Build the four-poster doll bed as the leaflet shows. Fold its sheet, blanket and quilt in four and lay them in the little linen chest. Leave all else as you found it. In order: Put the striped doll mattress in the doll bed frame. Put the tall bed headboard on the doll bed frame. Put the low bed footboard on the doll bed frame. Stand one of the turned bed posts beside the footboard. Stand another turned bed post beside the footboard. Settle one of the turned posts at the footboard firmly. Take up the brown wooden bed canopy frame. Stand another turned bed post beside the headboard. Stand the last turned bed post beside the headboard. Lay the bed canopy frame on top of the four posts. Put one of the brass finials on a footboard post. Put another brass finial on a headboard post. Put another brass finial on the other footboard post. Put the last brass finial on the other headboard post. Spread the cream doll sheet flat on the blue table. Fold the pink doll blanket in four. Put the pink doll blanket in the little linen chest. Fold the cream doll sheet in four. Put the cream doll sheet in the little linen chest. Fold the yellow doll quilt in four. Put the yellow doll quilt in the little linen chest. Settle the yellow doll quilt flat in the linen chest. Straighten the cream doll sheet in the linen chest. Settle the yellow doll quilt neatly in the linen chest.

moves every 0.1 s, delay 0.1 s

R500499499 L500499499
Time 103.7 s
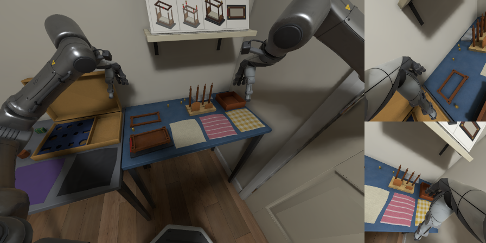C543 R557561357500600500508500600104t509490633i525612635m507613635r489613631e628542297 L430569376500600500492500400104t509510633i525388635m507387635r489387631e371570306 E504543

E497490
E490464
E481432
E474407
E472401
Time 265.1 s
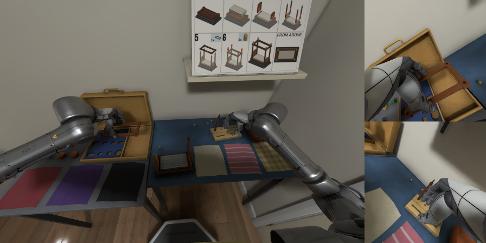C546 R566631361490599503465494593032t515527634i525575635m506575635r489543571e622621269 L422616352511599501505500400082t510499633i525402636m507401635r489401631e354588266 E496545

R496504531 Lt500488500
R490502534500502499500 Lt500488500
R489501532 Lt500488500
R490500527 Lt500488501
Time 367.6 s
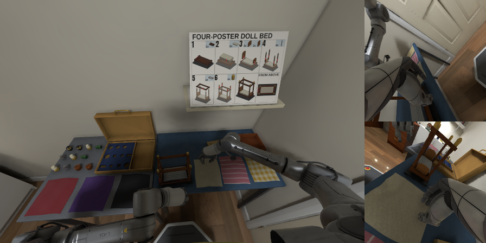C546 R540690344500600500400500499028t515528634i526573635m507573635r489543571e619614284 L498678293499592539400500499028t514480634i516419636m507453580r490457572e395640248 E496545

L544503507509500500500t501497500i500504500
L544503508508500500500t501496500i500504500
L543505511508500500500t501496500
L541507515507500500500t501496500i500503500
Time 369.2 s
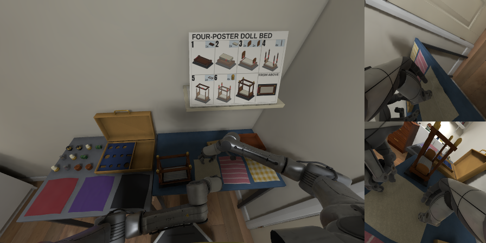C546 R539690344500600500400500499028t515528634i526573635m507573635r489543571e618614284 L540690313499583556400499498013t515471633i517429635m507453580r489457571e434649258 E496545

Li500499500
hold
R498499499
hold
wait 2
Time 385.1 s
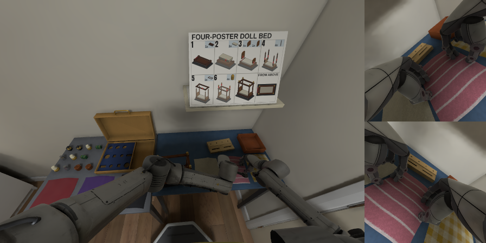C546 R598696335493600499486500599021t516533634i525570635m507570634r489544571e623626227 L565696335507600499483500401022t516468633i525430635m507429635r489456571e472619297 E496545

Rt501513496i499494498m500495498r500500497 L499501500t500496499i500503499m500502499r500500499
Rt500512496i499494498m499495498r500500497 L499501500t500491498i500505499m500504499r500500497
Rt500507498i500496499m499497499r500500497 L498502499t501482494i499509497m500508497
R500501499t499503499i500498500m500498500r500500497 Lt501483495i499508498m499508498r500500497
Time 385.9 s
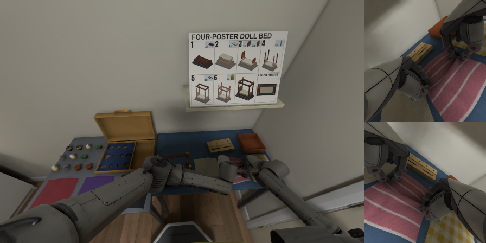C546 R598696335493600499486500599003t518543631i525563633m506563633r489545562e623626228 L565696335507600499483500401006t517460632i525437634m506437633r489457570e473619297 E496545

Rt499500500i500501501r500501499 L499504500t499505503i501495502m501496503
Rt500504499i500498500m500498500 Lt499501501i501497501m500498502
Rt499504499r500501499 L499504500t500495499i500502500m500501500r500500498
Rt499503499 L499503500t500491497i499505499m500504499r500500497
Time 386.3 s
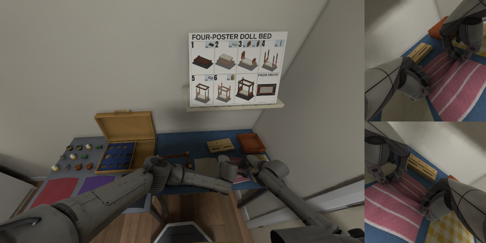C546 R598696336493600500486499599000t518546631i525562633m506561632r489546561e623626228 L565696336507600499483500401006t517459633i525436634m507437633r489456571e473619297 E496545

Rt499503499i500499500 Lt500491497r500500497
R500502498t500507498i500497500m500497500 Lt500491497i499504499m500504499r500500497
Rt500510496i499496499m500496499 Lt500492497i500504499m500504499r500500497
Rt500512495i499494498m500495498 Lt500491496i499506498m499504498r500500497
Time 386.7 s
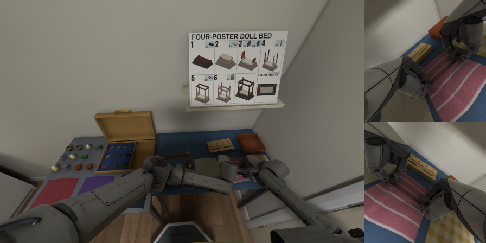C546 R598696336493600500486499599000t518547631i525561634m506560633r489546561e623626227 L565696336507600499483500401000t519450630i524440634m507442632r489456566e473619296 E496545

Rt501513495m500495498 Lt500491496i499506498m499504498r500499497
Rt500513495i499493498 Lt500491497m500504499r500499497
Rt501513495m500495498 L499503499t500491497i499507498r500499497
Rt501513495 L499503499t500491496
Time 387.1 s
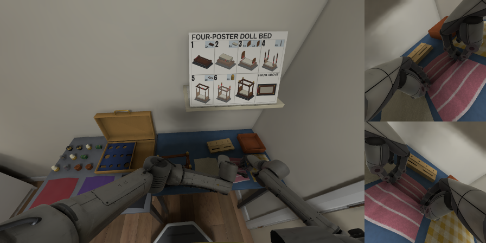C546 R598696336493600500486499599000t518547631i525561634m507559633r489546561e623626228 L565696336507600499483500401000t519449630i525440634m507444632r489455562e473619296 E496545

Rt501513495i499492498m500494498 Lt500490496i499508498m500503499r500499498
Rt501513495 L499502499t500489496
Rt501514494 Lt500489495m499504498r500499499
R499502498t501515494i498491497m499493497 Lt500488495i498509497
Rt501515494 Lt500488495
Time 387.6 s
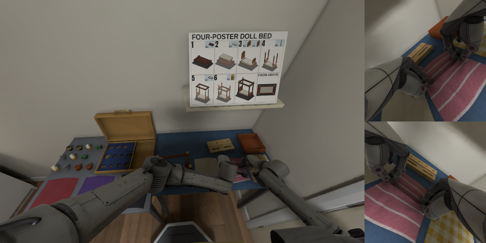C546 R598696336493600500486499599000t518547632i525560634m507558633r489546561e623626228 L565696336507600499483500401000t519449631i525441634m506445632r489454560e473619297 E496545

Rt501515494 Lt500489495
Rt501515494 Lt500488495
Rt501515493 Lt500491496i499508497m500502499
Rt501515493 L499503498t500494498i499506498m501501500
Rt501515493 L499502497t499496499i499505499m500500501
Rt501515494 L500503496t499499500i499503499m500498501r500501502
Rt501515494 L500503496t498506502i500500499m500495502r500502506
Rt501515493 L499502496t498512502i500496500m501492502r500503508
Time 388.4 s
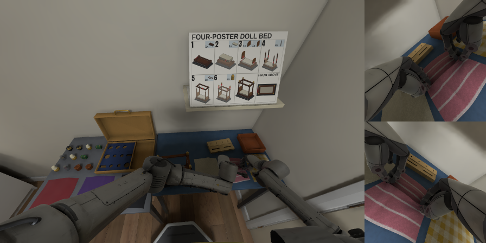C546 R598696335493600500486500599000t518547632i525560634m506558633r489546561e623626227 L565696335507600499483500401000t519450632i525440635m506444633r489455562e473620296 E496545

Rt501515493 L499502496t498510502i501498501m501495502r500502507
Rt501515493 Lt498512502i501494501m501492502r500500505
Rt501515494 L499502497m500493502
Rt501515494 L499502497t498511501i500493501m500490502
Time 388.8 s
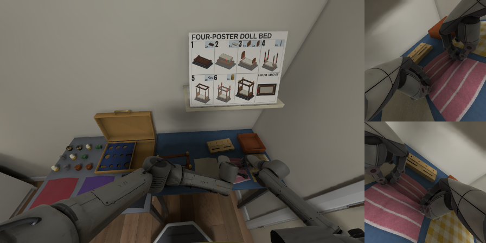C546 R598696335493600500486499599000t518547632i525560634m506558633r489546561e623626227 L565696334507600499483500401006t517460633i526436635m507438634r489457570e472620296 E496545

Rt501515493 L499502497t498511501i500494501m500491502
Rt501515493 Lt498511502m500491503
Rt501515493 Lt498509501m500493502
Rt501515493 Lt499504501i500498500m500495502
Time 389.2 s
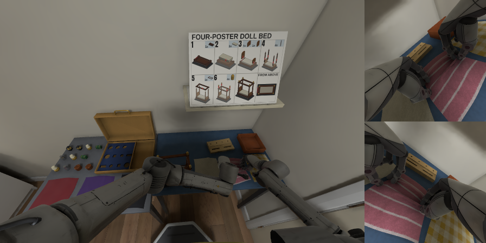C546 R598696336493600500486499599000t518547632i525560634m506558633r489546561e623626228 L565696334507600499483500401018t516467634i526431636m507433635r489456571e472620296 E496545

Rt501515494 Lt500496499i500503499m500501500r500500499
Rt501515494 Lt501489498i499506499m500504499r500500497
Rt501515493 Lt502483495i499509498m500507498
Rt501515493 Lt501484495i499508498m500507498r500500497
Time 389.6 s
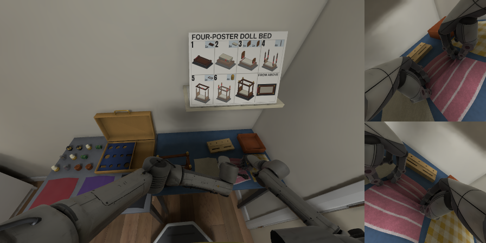C546 R598696335493600500486499599000t518547632i525560634m506558633r489546561e623626227 L565696334507600499483500401009t517460633i525436635m506435634r489456569e472620296 E496545

Rt501515493 Lt500493498m500504499r500500497
Rt501515493i499491497 Lt499500501i500502500m500501501r500500497
Rt501516494 Lt498502501i500501500m500499501r500500497
Rt501516494 L499498499t498504502i500500501m500498502r500499497
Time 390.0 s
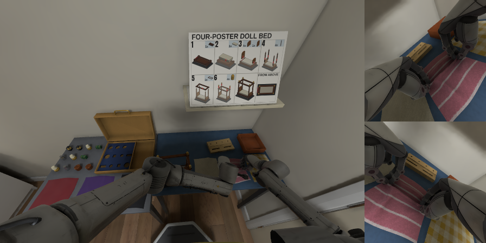C546 R598696335493600499486500599000t518547632i525560634m506558633r489546561e623626227 L565696334507600499483500401000t518453631i525440634m506440633r489456565e472620296 E496545

Rt501516493 L499496499t498505502i500499501
Rt501516493i498491497m500493497 L500495499m500498501
Rt501516493 L500496499t498507501i500496500m500495500r500500502
Rt501516493 Lt498512501i501490501m500491501r500501506
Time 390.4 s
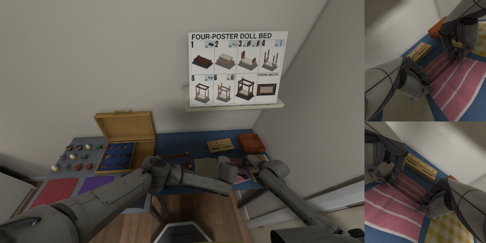C546 R598696335493600499486500599000t518547632i526560635m507558633r489546561e623626227 L565695333507600499483500401004t517458633i525439635m507437634r489455563e472620296 E496545

Rt501516493m499492497 Lt498513501i501488501m500489501r500501506
Rt501516493 Lt498509501r500501506
Rt501517493i498490497 Lt499505500i500496500
Rt501517493
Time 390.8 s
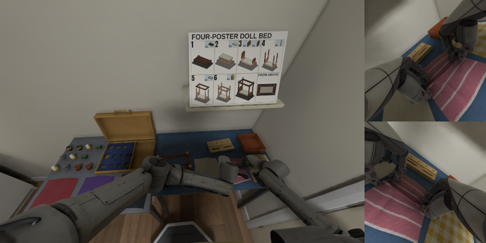C546 R598696335493600500486500599000t518547633i525560635m506557634r489546561e623626227 L565695333507600499483500401029t515472634i526427636m507426635r489457570e472620296 E496545

Rt501517492i498490496
Rt502518492m500492496 L499499498
Rt502518492 L499499494
Rt502518492 L499499491
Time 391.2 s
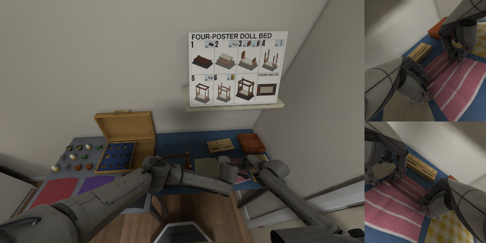C546 R598696335493600500486499599000t518547633i526559635m506557634r489546561e623626227 L565695333507600499483500401031t515473634i526426636m507426635r489457571e471620296 E496545

Rt502518492
Rt502518492
Rt502518492
Rt502518492
Rt502518492
Rt502518492 L500501499
Rt502518492 L500503499
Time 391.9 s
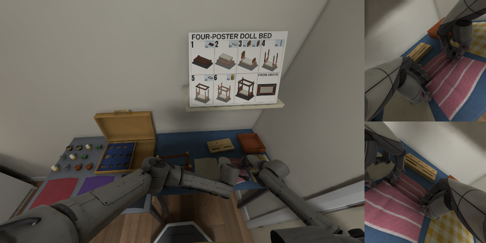C546 R598696335493600500486500599000t518547633i526559635m506557634r489546561e623626227 L565695331507600499483500401031t515473634i526426636m507426635r489457571e471620296 E496545

Rt502518492 L500503499
Rt502518492 L499503499
Rt502518492 L499503499
Rt502518492 Lt500498500i500502500m500501501
